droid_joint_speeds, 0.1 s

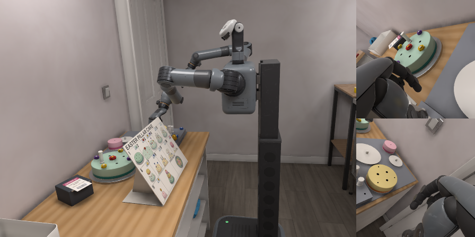R joints 75 127 -77 119 124 -50 -22, 458 -457 322, -1 0 -100, 90 43 -1, 22, tips 17 20 124, 26 73 125, 6 43 75, -13 40 67. L joints 98 26 -105 99 79 -97 153, 542 33 142, -1 10 -99, -46 -89 -9, 19, tips 16 -21 123, 26 -71 125, 6 -43 75, -13 -40 67. Torso joints 731. Base. Camera -22 1496 671, 26 -92 -29, -96 -25 -8

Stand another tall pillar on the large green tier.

[0.00, 0.00, 0.01, 0.01, -0.01, 0.00, 0.02, 0.76, 0.000, 0.000, 0.000, 0.000, 0.000, 0.000, 0.000, 0.000, 0.000, 0.000, 0.000, 0.000, -0.08, -0.35, 0.15, -0.17, 0.13, -0.14, 0.36, 0.80, 0.000, 0.000, 0.000, 0.000, 0.000, 0.000, 0.000, 0.000, 0.000, 0.000, 0.000, 0.000, 0.001, 0.000, 0.000, 0.00]
